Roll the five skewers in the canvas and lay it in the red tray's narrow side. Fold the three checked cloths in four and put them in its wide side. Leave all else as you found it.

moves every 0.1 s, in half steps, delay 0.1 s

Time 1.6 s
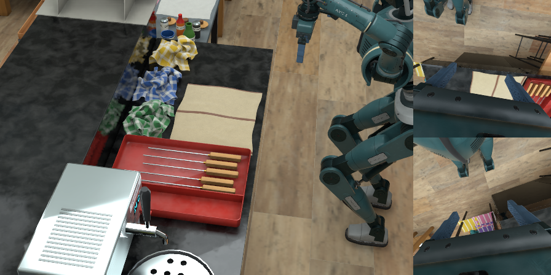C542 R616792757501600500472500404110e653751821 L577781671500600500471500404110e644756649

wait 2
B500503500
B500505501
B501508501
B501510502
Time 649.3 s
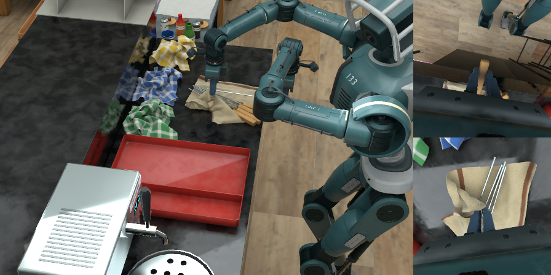C542 R505829674498600500514500599007e566768719 L566829664500600500484500401016e543774593

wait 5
L504500501
L508500498
L511500498
L511500498
L514500497
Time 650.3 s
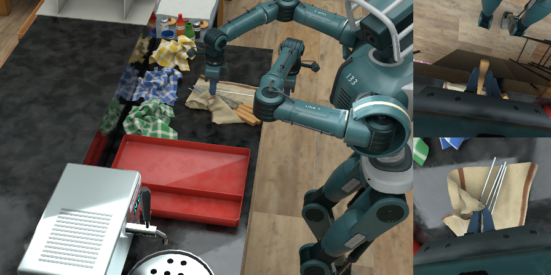C542 R505829674499600500514500599007e566768719 L567829664500600500484500401016e543774593

L519500496
L522500496
L524500497
L526500498
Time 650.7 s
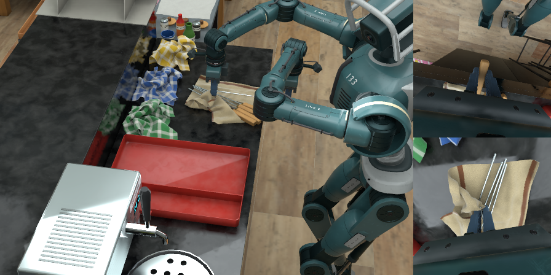C542 R506829673500600500514500599007e566768719 L568829664498600500484500401016e544774593

L527502496
hold
hold
hold
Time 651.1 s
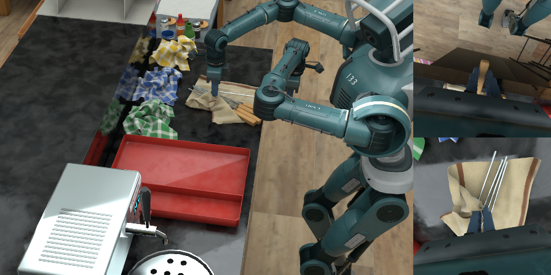C542 R507829673501600500514500599007e566768719 L569829663496600501485500401016e544774593

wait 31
R484496506 L523502499
R481494506 L524502497
R480494508 L527502496
R478494507 L529502496
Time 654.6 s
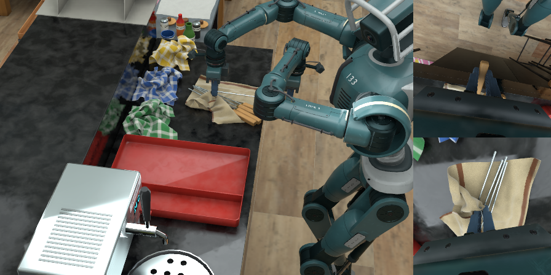C542 R507829673501600500514500599007e566768719 L570829663497600501485500401016e544774593

R481494506 L527502496
R478492507 L529502496
R479494505 L524502497
R478494507 L527502496
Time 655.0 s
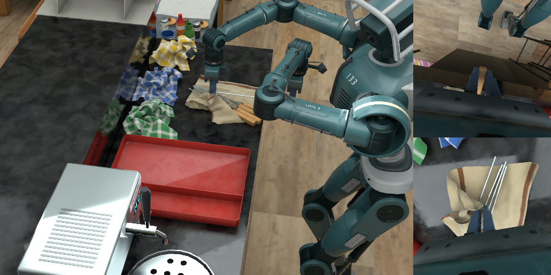C542 R505829674501600500514500599007e566768718 L572829663497600500485500401016e544774594

R478494507 L527502496
R478494507 L528502497
R479494505 L528502497
hold
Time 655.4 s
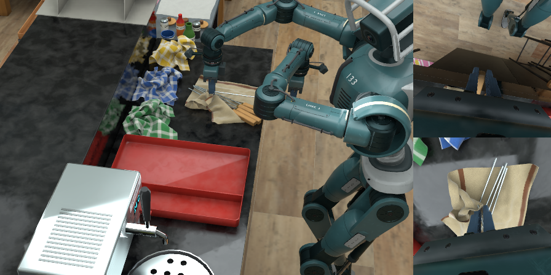C542 R504829674502600500513500599007e565769717 L572829663496600501485500401017e544774594

hold
hold
hold
L503502499499500497493
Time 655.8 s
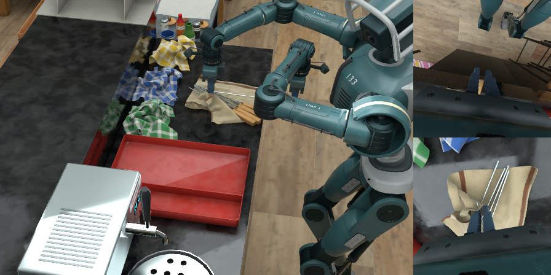C542 R502828674499600500514500599007e565768717 L575829663499600500484500401007e544774595

hold
L498500499
hold
hold
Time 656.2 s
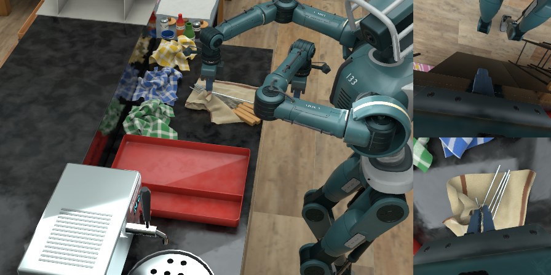C542 R502828675498600500514500599007e565768717 L576829663500600500484500401000e544775595

hold
hold
hold
hold
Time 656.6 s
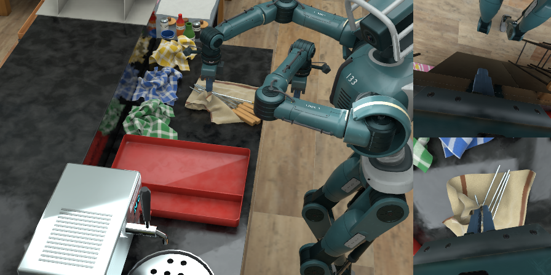C542 R502828675498600500514500599007e565768717 L576829662500600500484500401000e544775594

hold
hold
hold
hold
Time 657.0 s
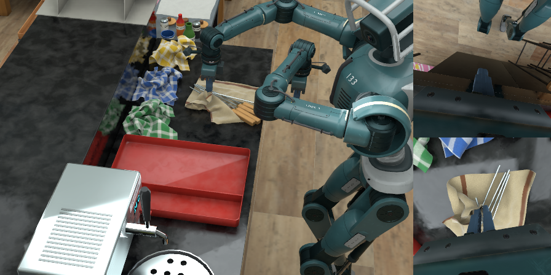C542 R502828675498600500514500599007e565768717 L576829662500600500484500401000e544775594

hold
hold
hold
hold
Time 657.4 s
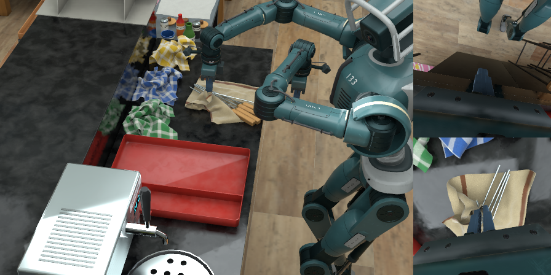C542 R502828675498600500514500599007e565768717 L576829662500600500484500401000e544775594

hold
hold
hold
hold
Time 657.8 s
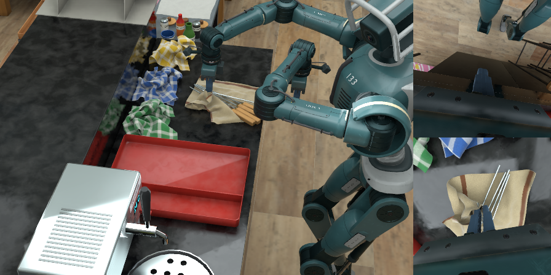C542 R502828675498600500514500599007e565768717 L576829662500600500484500401000e544775594

hold
hold
hold
hold
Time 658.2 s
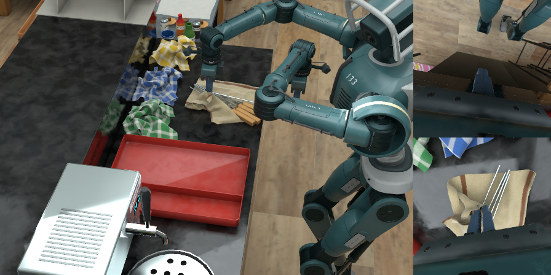C542 R502828675498600500514500599007e565768717 L576829662500600500484500401000e544775594

hold
hold
hold
hold
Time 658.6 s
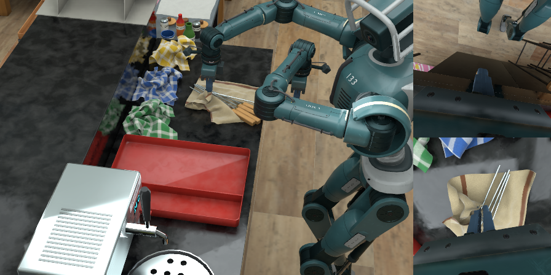C542 R502828675498600500514500599007e565768717 L576829662500600500484500401000e544775594

hold
hold
R500500500
hold
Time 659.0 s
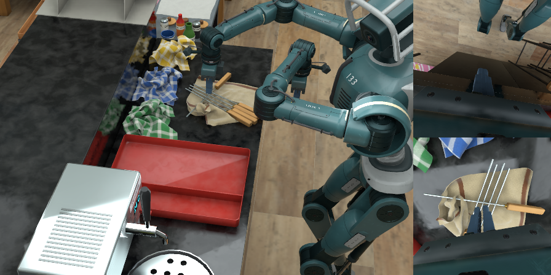C542 R502828675498600500514500599007e565768717 L576829662500600500484500401000e544775594

hold
hold
hold
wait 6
R501496503500516500504
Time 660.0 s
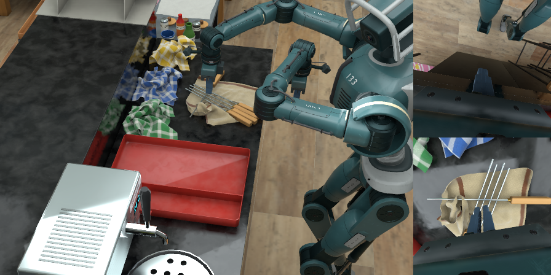C542 R502828675498600500514500599007e565768717 L576829662500600500484500401000e544775594

R503492507500532500507
R503488509500536500500e505488506
R502486511500536500504e505482503
R504484512500536500500e505488506
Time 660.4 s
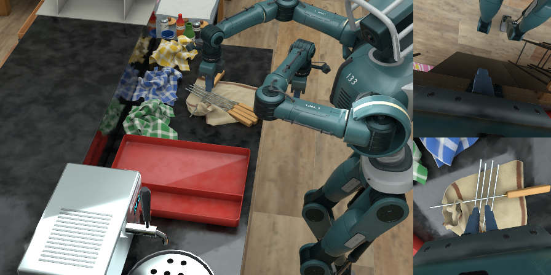C542 R502826676498600501536500593017e566767718 L576829663500600500484500401000e544774594

R505484513500536500504e508494510
R504486515498536499500e508494510
R503488517498536499504e507488507
R505490518500536500500e508494510
